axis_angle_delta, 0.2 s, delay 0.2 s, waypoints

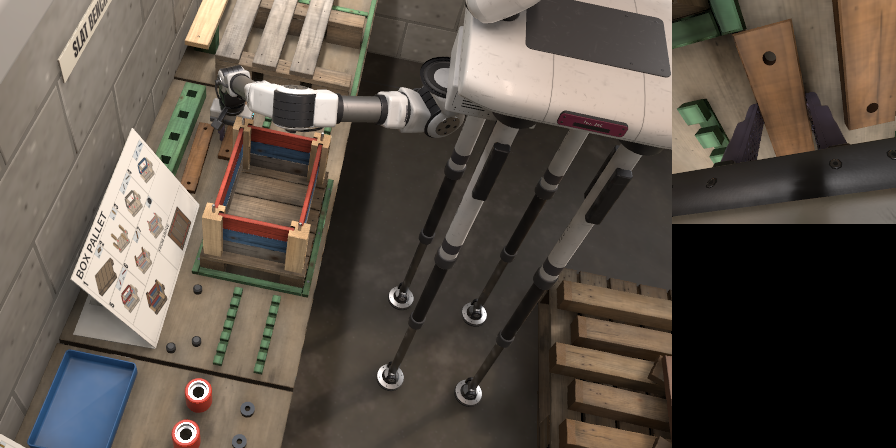R 759 -81 16, 0 0 -100, 100 0 0, 44. Base. Camera 413 1268 1583, 0 -59 -81, -98 -17 12

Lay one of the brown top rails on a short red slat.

position: 0.0 0.0 0.0; rotation: -0.86 0.51 -0.03 0.5; gripper: 0.4
base: 0.0 0.0 0.0
